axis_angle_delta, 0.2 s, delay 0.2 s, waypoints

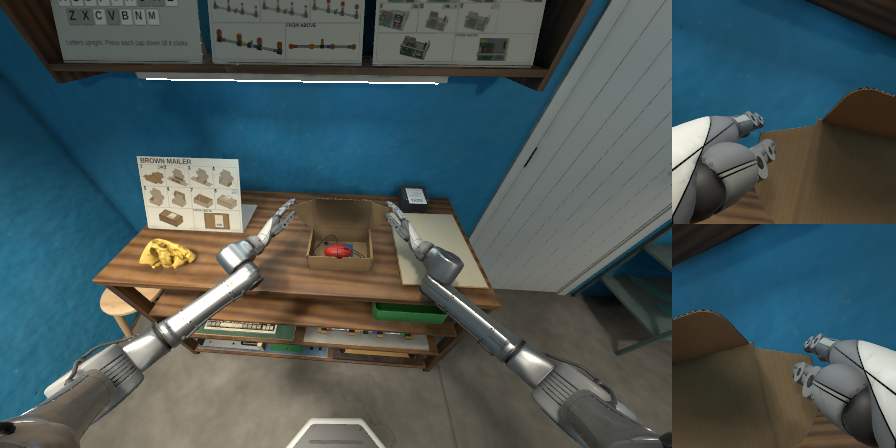R 689 -150 949, 38 80 -46, 88 -16 44, 39, tips 30 105 101, 29 155 105, 5 166 110, -19 157 105. L 698 135 950, 32 -82 -47, -89 -9 -44, 40, tips 30 -104 101, 29 -155 105, 4 -166 110, -19 -157 105. Base. Head 1 43. Camera 137 1 1506, 73 1 -69, 1 -100 0

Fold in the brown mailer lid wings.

right position: 0.2 0.0 -0.2; gripper: 3.8; thumb: 0.0 -0.1 0.1; index: 0.0 0.0 -0.1; middle: 0.0 -0.1 0.0
left position: 0.2 0.2 -0.2; rotation: 0.48 -0.83 -0.27 0.5; gripper: 4.0; thumb: 0.0 0.0 0.0; index: 0.0 0.1 0.0
base: 0.0 0.0 0.1
head: -0.1 0.0
